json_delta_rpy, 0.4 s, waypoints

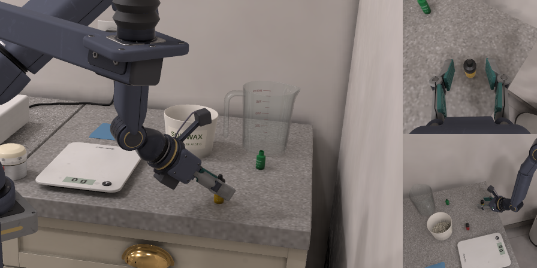R 576 15 35, 80 -9 -59, -11 -99 0, 52. Camera -141 -883 566, 56 75 -35, 81 -58 5

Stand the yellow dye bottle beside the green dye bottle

{"arm": {"position": {"x": 3.2, "y": -0.5, "z": -5.7}, "rotation": {"roll": 0.4, "pitch": 0.3, "yaw": -0.1}, "grip": 0.33}}
